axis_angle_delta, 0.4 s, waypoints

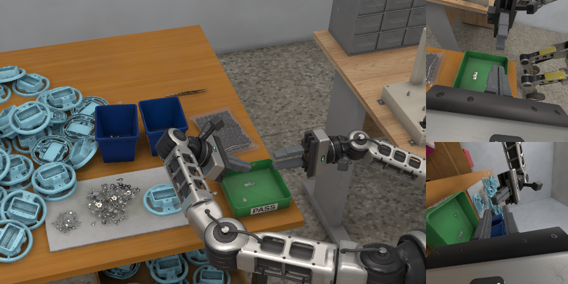R 489 247 134, 0 100 0, 6 0 100, 23. L 492 332 131, -1 -85 -52, -100 3 -3, 1. Camera -650 806 1304, 71 -24 -66, -30 -95 3

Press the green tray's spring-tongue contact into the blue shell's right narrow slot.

right position: 0.0 -4.7 -0.1; rotation: 0.00 1.00 -0.01 26.7
left position: 1.3 3.7 -0.5; rotation: 0.58 -0.58 -0.57 25.8; gripper: 0.0
